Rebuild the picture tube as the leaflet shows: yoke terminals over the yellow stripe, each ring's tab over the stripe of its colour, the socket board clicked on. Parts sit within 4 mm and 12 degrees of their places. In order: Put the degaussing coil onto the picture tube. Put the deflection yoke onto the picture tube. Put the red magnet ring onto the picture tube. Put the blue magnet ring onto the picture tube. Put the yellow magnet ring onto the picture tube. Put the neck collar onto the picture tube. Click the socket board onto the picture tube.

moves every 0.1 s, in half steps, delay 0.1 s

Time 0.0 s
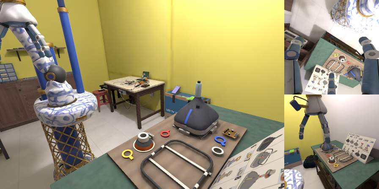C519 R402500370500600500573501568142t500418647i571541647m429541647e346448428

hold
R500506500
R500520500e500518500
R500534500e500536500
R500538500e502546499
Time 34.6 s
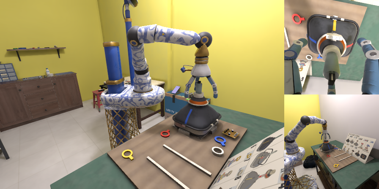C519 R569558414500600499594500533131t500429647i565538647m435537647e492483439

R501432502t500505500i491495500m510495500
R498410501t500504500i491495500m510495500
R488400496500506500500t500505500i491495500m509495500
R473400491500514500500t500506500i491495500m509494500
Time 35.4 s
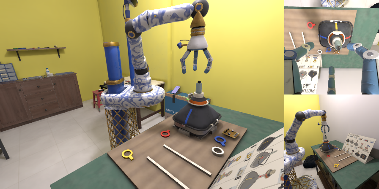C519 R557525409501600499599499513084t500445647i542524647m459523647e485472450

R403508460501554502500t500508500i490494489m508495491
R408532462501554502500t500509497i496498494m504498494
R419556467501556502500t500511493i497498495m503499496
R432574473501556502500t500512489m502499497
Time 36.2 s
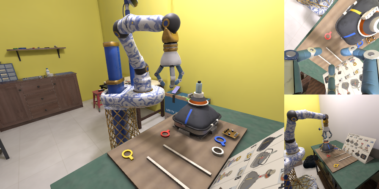C519 R527547396500600500578500438052t500463641i528516635m472516635e471473454

R485604493498554501500t500509496i491495496m509495496
R487606494500554500500t500500498i501501500m499500500
R490606495500550500500t500498498m497502501
R492604497498544501500i506503502
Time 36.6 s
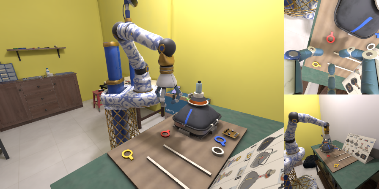C519 R524567395500600500553500415041t500469637i524514633m476514633e472476450

R497598499498532501500t500499499
R497588499498520501500
R499568498497512499500
R500546500
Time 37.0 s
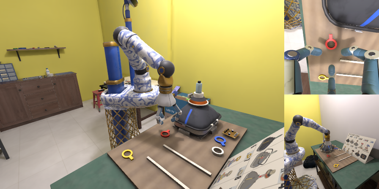C519 R523589394500600501529501404052t500466635i529517635m471517635e474484442

R501522502
R500506500
hold
hold
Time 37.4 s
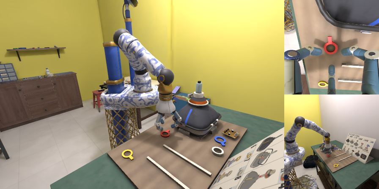C519 R523594394500600500528500404052t500466635i529517635m471517635e474486441

hold
R499514503
R498532505501500502500
R497548503e498530479
R498554501e493538477
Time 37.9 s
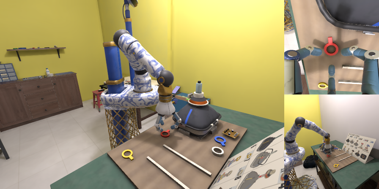C519 R523598395500600500528500404052t500466635i529517635m471517635e474489438

R500546500e495530482
R501530502
hold
R498506501t500501499
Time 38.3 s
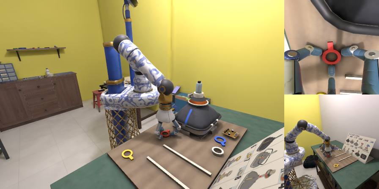C519 R523606395500600500528500404052t500466635i529517634m471517635e474493436

hold
Ri500500501
Rt500503498i497498499m502498498
Rt500504499i495497499m504497498
Rt500504499
Ri495497500m504498500
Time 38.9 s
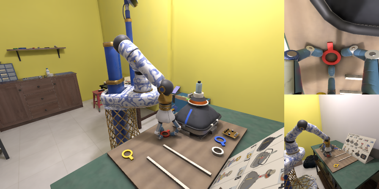C519 R523606395500600500528500404048t500469633i529516633m472516633e473493436

Ri495498500m505498500
Rt500496501i498499500m501500500
Rt500501500i495497498m505497498
Rt500505498i490495495m509495494
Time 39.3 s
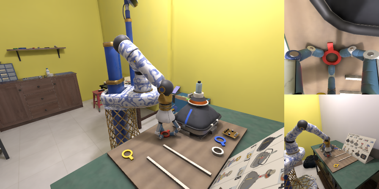C519 R523606395500600500528500404044t500469633i526515633m475514633e473493436

Rt500509496i487493492m513493492
R500492500t500508497i488494493m512494493
R502478499i489494494
R503456501
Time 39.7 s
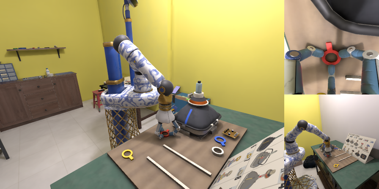C519 R523605395500600500528500404039t500471632i524513631m477513631e473492436

R505436502m511494495
R513412506500502500500
R523396509500504500500
R530390512500506500500
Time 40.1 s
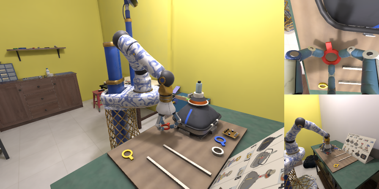C519 R525590396500600500527500404039t500471633i524513631m477513632e473483443

R538392515502508499500
R545394517502508499500
R550398519502508499500
R557400521502508499500
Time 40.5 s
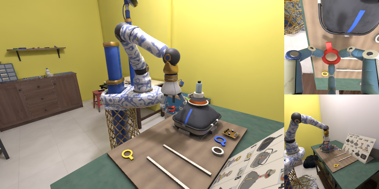C519 R532568399500600499522499402039t500471633i524513631m477513632e477474451

R561402524502508499500
R566406526502508499500
R571412529500506500500
R578418530500506500500
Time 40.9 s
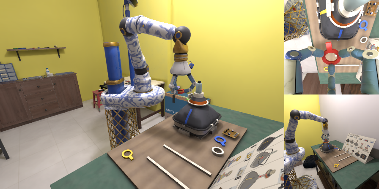C519 R545548404500600500516500401039t500471633i524513631m477513632e485468455

R582426531502508499500
R585442532502506499500t500508496i488495495m510494494
R581460531500504500500
R563482525
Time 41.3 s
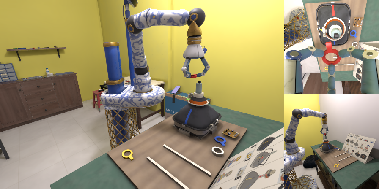C519 R562534411500600500512500401039t500471633i524513632m477513632e495467455

R540498515
R519504505
hold
hold
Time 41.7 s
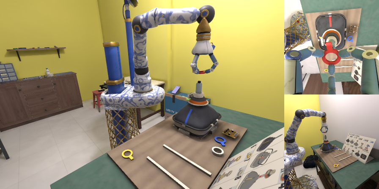C519 R569534413500600500511500401039t500471632i524513632m477513632e499468454

hold
R498510501502506499500
R498520501502510499500
R499538498500512500500
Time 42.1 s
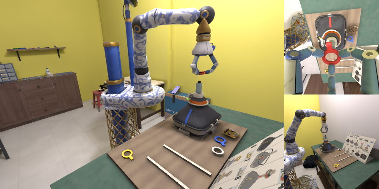C519 R569536414500600500508500400039t500471632i524513632m477513632e499469454

R499550498500510500500
R499546498500506500500
R497534499
R498528501
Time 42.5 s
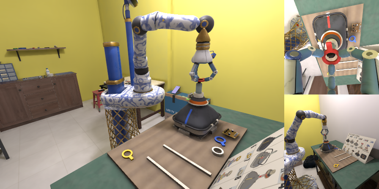C519 R569544413500600501503501400039t500471632i524513632m477513632e499470452

R500528500
R500532500
R500538500
R502540499
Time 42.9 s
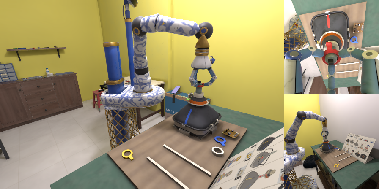C519 R569552413500600501503501400039t500471632i524513632m477513632e498472450

R502540499
R500530500e507504495
R500520500
R500510500
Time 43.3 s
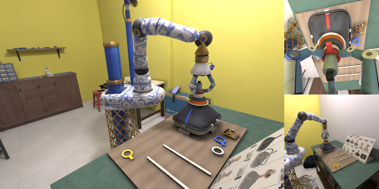C519 R569558414500600501503501400039t500471632i524513632m477513632e499473449

hold
hold
Rt500506497i491496495m508495496
Rt500502499i497499499m503498499
Rt500499500i501500500m499500500
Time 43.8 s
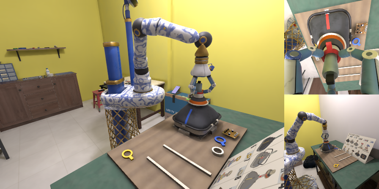C519 R569559413500600500503500400039t500471632i524513632m477513632e499473449

Rt500499500i501501500m499501500
Rt500498500i501501500m499501500
Rt500498500i502501500m498501500
Rt500496501i504502502m496503502
Rt500498502i504502503m496503503
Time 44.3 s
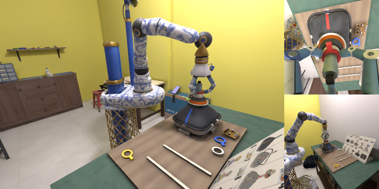C519 R569559413500600501503500400046t500467633i527515633m474514632e499473449

Rt500499501
Ri501501501
R500498500
R500490500t500500501
R500480500
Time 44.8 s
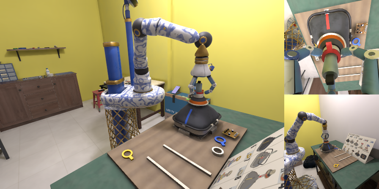C519 R569558413500600501503501400051t500466634i529517635m471517635e499473449

R501466502
R501452502
R500434500
R501422497
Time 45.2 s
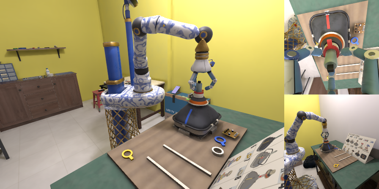C519 R569550413500600500503500400051t500466635i529517635m471517635e499470452

R508434482501502502500
R515460462501504502500
R525502441501510502500
R530536428500516500500
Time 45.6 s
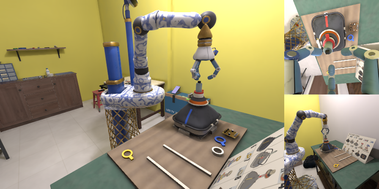C519 R571539408500600501501501400051t500466635i529517635m471517635e503473449

R532562426500518500500
R529578431498520501500
R526586439496522500500
R522592446496522500500
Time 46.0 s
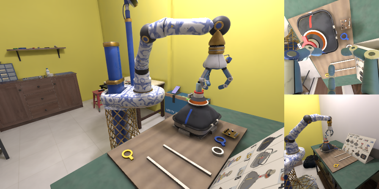C519 R577552394499600501487501401051t500466635i529517635m471517635e512486439

R520596452497522499500e525568460
R517600455497522499500
R515602460497522499500
R513602467497522499500
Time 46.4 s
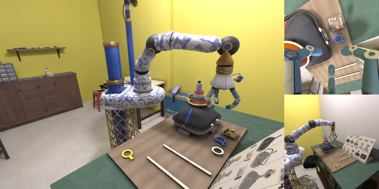C519 R581571384500600501472501404051t500466635i529517635m471517635e518500432

R512598474498518501500
R508588482498512501500
R505564490
R502540495
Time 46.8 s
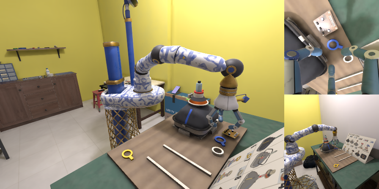C519 R583590379499600501461501408051t500466635i529517635m471517635e522511429

R502520499
hold
hold
hold
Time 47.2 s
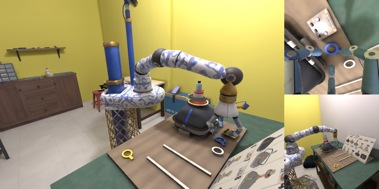C519 R584594379500600500461500408051t500466635i529517635m471517635e523512428

R498514501
R496530501
R496546501
R498552501
